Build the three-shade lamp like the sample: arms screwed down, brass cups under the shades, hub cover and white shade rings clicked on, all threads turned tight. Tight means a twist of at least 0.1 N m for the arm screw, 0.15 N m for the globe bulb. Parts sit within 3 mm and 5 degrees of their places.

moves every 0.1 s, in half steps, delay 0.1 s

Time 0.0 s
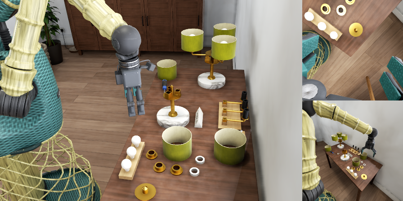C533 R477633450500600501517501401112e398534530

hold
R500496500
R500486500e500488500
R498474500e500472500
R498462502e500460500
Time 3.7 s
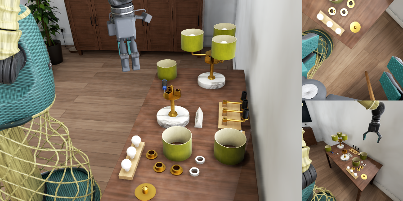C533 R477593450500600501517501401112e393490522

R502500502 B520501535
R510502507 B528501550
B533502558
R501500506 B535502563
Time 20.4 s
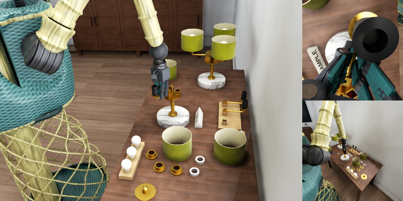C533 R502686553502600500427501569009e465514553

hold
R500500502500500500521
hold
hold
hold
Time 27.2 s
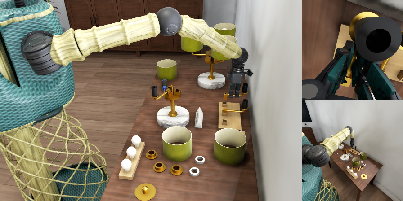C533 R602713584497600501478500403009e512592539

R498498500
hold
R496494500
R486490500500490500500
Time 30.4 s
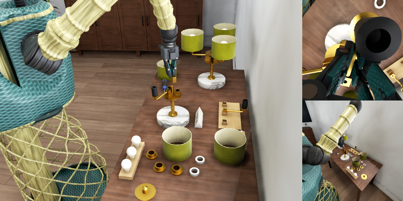C533 R514672583500600499596500528009e488529502

R474522512
R486524508502500500500
R494524502
R498520500
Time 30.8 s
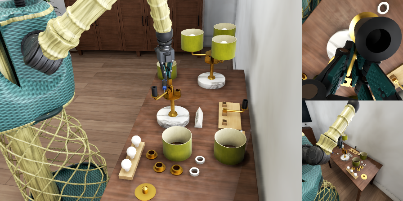C533 R510677585501600500596499528009e488529508

R498512500
R500504502e504506500
Re502504498
hold
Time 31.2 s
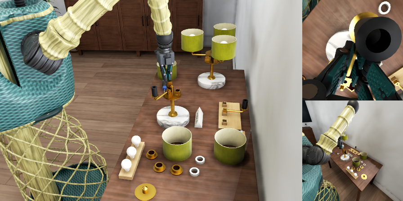C533 R510680585501600500596500528009e489531509

hold
R498500500
R498502498
R500508498
R500510500
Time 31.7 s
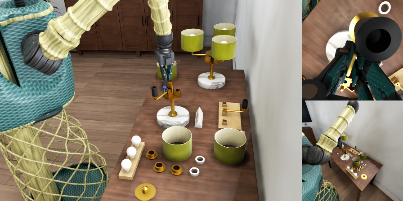C533 R510680585501600500596499528009e489531509

R500508502
hold
hold
hold
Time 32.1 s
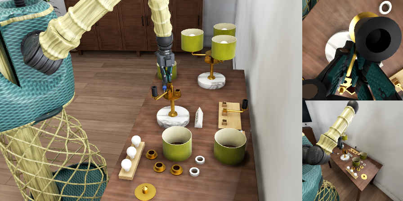C533 R510682585501600500596500528009e490532511

hold
R498502500
R498506500
R500512500
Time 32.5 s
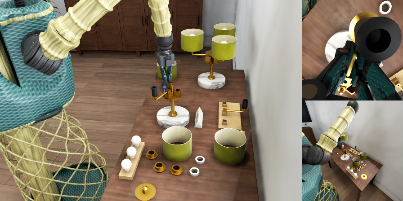C533 R510682585501600500596499528009e490532511

R500514500
R500514500
R500508500
Re502504500
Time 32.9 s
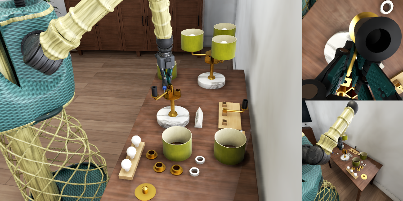C533 R510685585501600500596500528009e491533513

R498500500
hold
hold
R500500500500500500521
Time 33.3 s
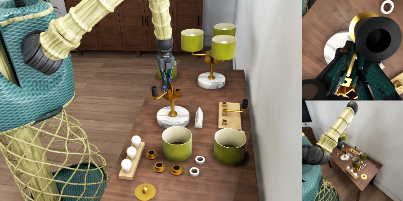C533 R510686585501600500596499528009e491534513

hold
hold
hold
R500496500
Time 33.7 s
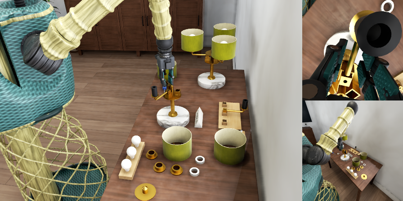C533 R510686585501600500596499528030e492534513

R500484500
R500468500
R506450500500504500500e484480472
R516442498498512500500e482478466
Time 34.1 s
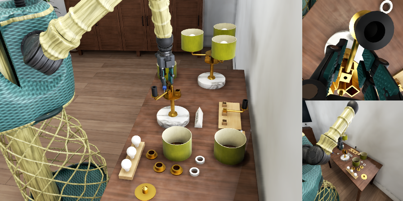C533 R510683585501600500596499528030e490532511

R538460492498528500500e490488476
R562490486500544500506
R580516482500556500500
R592530478498564500500
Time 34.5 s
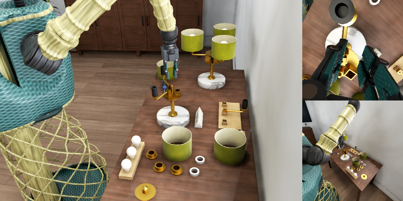C533 R518674583501600499600499509030e488530506

R594536476498568500500e524532524
R596536476498568498500e526536524
R596538476498568498500e526538526
R596538478498568498500e526540526
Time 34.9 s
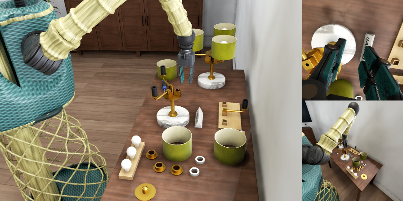C533 R538682578499600498592500460037e493536510

R594536478498566498500
R594536476500566498500
R594536478500568498500
R596538478500568500500
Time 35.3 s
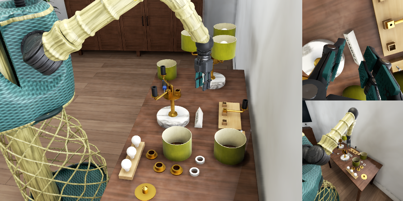C533 R558690573498600498561500421036e499546515

R596538478500568500500
R596538476500566498500
R592534478498564498500e526568522
R584532480500560498500
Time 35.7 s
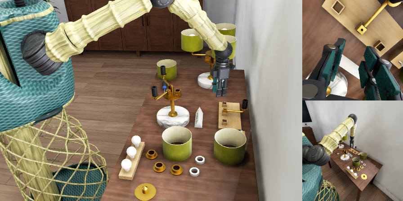C533 R579698568496600499515500401036e505560521

R564526486500546498500
R542516490500530498500
R518504498500514498500
R502500500500504498500
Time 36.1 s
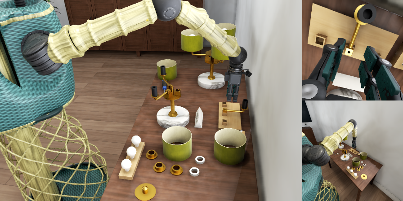C533 R594703564496600501479500402036e510572524

hold
hold
R502508500
R504520500
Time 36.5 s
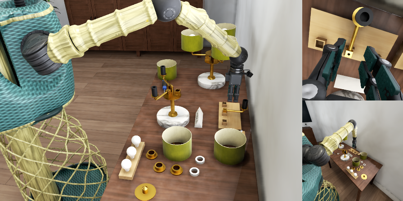C533 R594704564497600501478500403036e510572524

R506540500
R508554500
R510562498
R510560500
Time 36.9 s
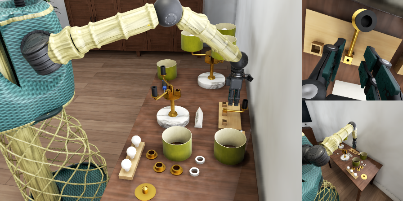C533 R596711564496600501478500403036e511579526

R506552500
R502542500502500498500
R500528500
R500514500
